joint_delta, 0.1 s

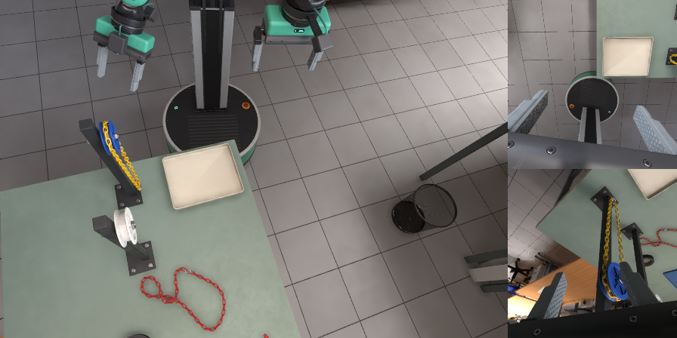R joints 109 49 -111 134 -113 95 -76, 494 -261 1237, 40 -35 -85, 39 90 -18, 68. L joints 105 30 -86 98 -76 100 -111, 566 100 1363, 0 0 -100, 0 -100 0, 110. Torso joints 853. Camera 1006 -81 1851, -38 16 -91, 12 98 13

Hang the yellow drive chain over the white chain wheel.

R456432458485360547630497 L500519502515502504497500
